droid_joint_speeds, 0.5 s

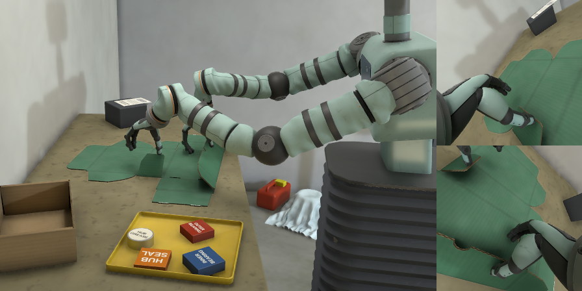R joints 67 24 -44 75 86 -120 104, 559 -74 29, -41 9 -91, 88 -24 -42, 62, tips 12 0 104, 17 75 105, 3 75 105. L joints 63 12 -14 60 48 -78 30, 690 66 61, 4 -13 -99, -95 31 -8, 66, tips 26 0 104, 17 -78 105, 4 -78 105. Torso joints 221. Base. Camera 307 1300 537, 13 -93 -34, -99 -15 4

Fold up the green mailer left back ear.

[0.00, 0.00, 0.00, 0.00, 0.00, 0.00, 0.00, 0.24, 0.000, 0.000, 0.000, 0.000, 0.000, 0.000, 0.000, 0.000, 0.000, 0.06, -0.01, -0.21, -0.27, 0.12, 0.28, -0.34, 0.18, -0.023, -0.002, 0.001, 0.000, 0.000, 0.000, 0.000, 0.000, 0.000, 0.000, 0.000, 0.000, 0.000]
